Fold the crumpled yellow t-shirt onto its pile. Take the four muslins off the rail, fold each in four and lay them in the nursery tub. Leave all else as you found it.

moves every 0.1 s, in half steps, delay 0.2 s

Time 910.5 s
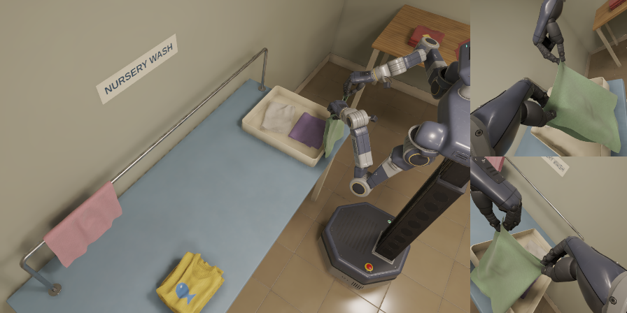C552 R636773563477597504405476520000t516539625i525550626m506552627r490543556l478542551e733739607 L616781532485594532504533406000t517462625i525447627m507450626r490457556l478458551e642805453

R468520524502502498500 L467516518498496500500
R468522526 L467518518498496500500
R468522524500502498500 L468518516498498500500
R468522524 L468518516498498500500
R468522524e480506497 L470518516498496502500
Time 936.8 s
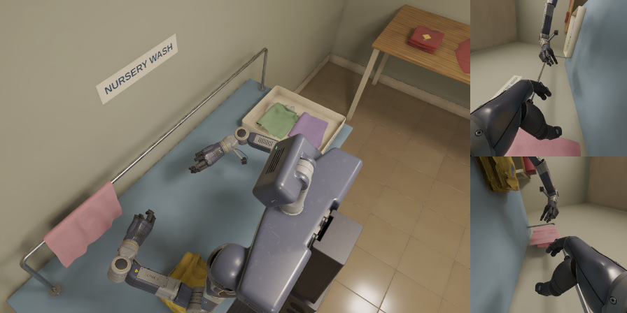C552 R456801466422563505463460416068t515505624i524588625m506589625r490540566l478539560e576783464 L408801396468563571435540436069t515495624i524412625m507412625r490460566l479461560e470806324

B511556500
B511554499
B510551499
B509547500
B508543500
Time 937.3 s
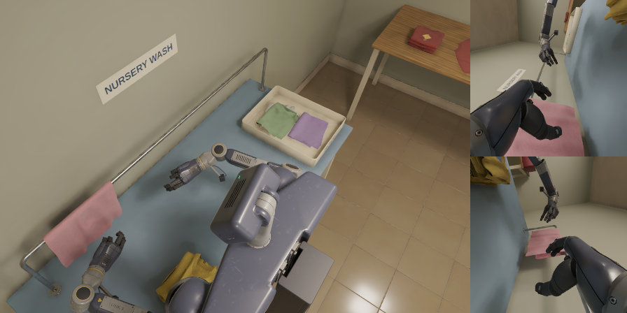C552 R434801444422563505463461416068t515505624i524588625m506589625r490540566l478539560e554783442 L385801374468563571435540436069t515495624i524412625m507412625r490460566l479461560e448806302

B508540500
B507537500
B506533500
B506528500
B505524500
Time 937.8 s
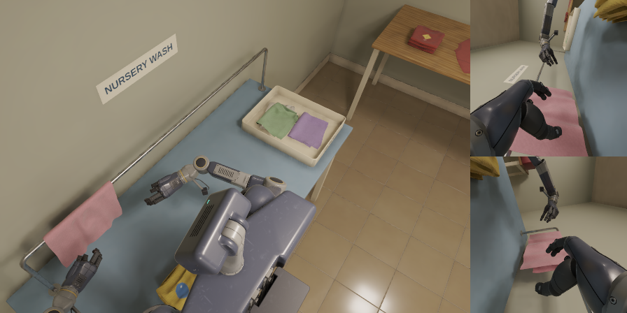C552 R418801429422563505463461416068t515505624i524588625m506589625r490540566l478539560e538783426 L370801359468563571435540436069t515495624i524412625m507412625r490460566l479461560e432806286

B504520500
B503516500
B502511500
B501507500
hold
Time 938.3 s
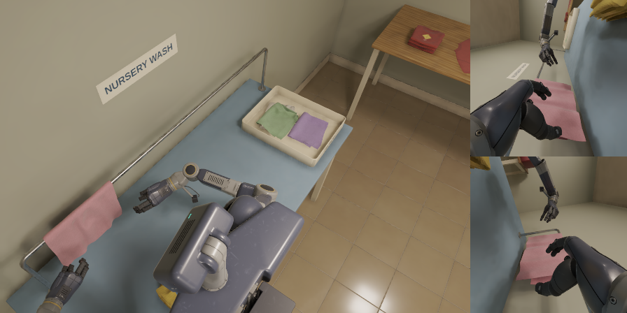C552 R410801421422563505463461416068t515505624i524588625m506589625r490540566l478539560e531783419 L362801351468563571435540436069t515495624i524412625m507412625r490460566l479461560e424806279

hold
hold
R486520496504494503500t500492500i500508500m500508500 L495520507501506506500t500507500i500492500m500492500
R467540491506488503500 L484540512504514513500
R459546490506486503500 L480546515506516515500
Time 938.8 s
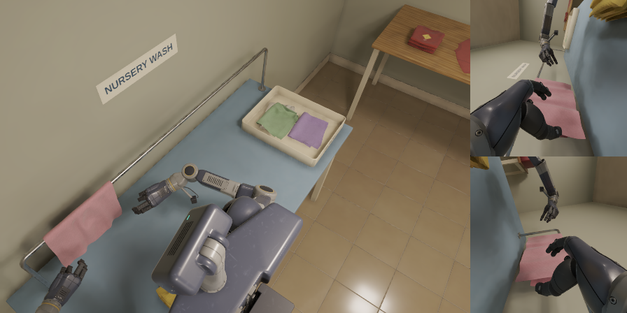C552 R409802421422562504465461415073t515503625i524590626m506591626r490540566l478539560e528784419 L361803352468562572433539437073t515497625i524409625m507410625r490460566l479461560e423806279

R461542493507486505500 L480544515506516515500
R464538495507486505500e450502509 L484540516504516515500
R468534498507486505500e450496513 L483534518504516515500
R468532500507486505500 L483532520504516517500
R466530499508486503500 L483530520504516517500
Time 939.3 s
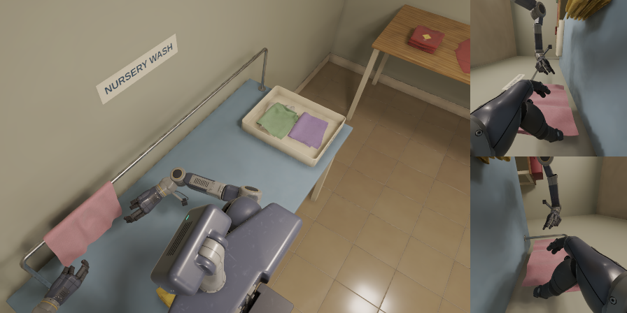C552 R398814419419559497478465409084t515497624i524596625m506596625r490540566l478539560e514786420 L356814357472554579419531451084t515503624i524404625m507404625r490460566l479461560e416803280

R465526501506488503500 L481528520504514515500
R467524502506490503500 L481524520505512511500
R469520502504494503500 L481520522503508506500
R469518506 L483518524
R469516506 L483516524
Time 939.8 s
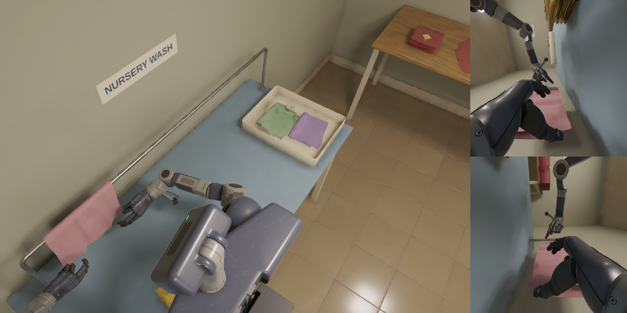C552 R388822420418557491489469405084t515497624i524596625m506596625r490540566l478539560e500784422 L350822363477548585410523462084t515503624i524404625m507404625r490460566l479461560e406798284

R469514506 L482514526
R471512508 L482512528
R473508508 L484508526
R483504504 L490504515
hold
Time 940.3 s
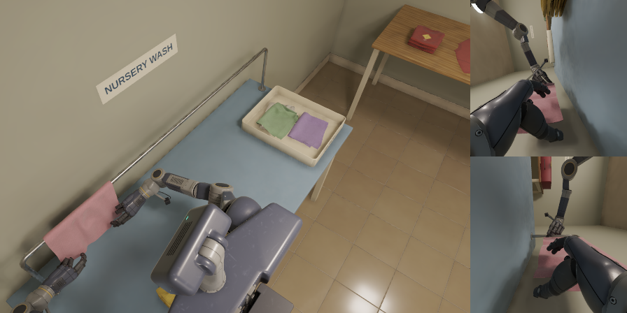C552 R379826422418557491489469405084t515497624i524596625m506596625r490540566l478539560e487782421 L345826371477548585410523462084t515503624i524404625m507404625r490460566l479461560e399792289

hold
hold
hold
hold
R502500500 L500498498
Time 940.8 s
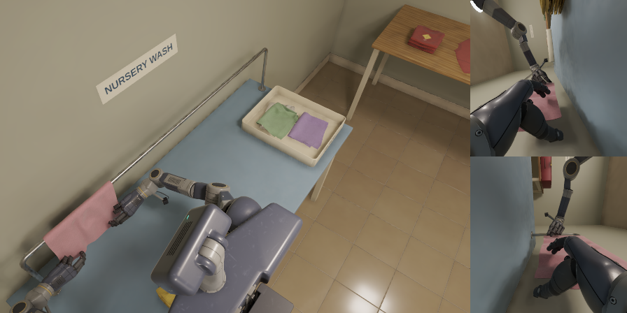C552 R378826422418557491489469405084t515497624i524596625m506596625r490540566l478539560e487782421 L344826372477548585410522462084t515503624i524404625m507404625r490460566l479461560e398791290

R502500500 L498498498
hold
hold
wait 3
R497498494t500503500i500497500m500497500e490490503 L508498503t500497500i500504500m500504500
R492498487t500505500i500495500m500495500e488494500 L511500510t500495500i500506500m500506500
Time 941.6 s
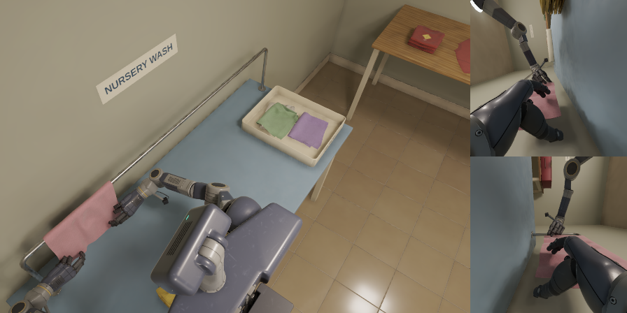C552 R378826423418557491489470405084t515497624i524596625m506596625r490540566l478539560e486782421 L344826372477548585410522462084t515503624i524404625m507404625r490460566l479461560e398790290

R490500486e486498498 L511500510i500506500
R494500487t500504500i500495500m500495500 L509498507t500496500i500506500m500505500
R497498492t500504500i500495500m500495500 L505498505t500496500i500506500m500505500
Rt500504500i500495500m500495500 Lt500496500i500506500m500505500
Rt500504500i500495500m500495500 Lt500496500i500506500m500505500
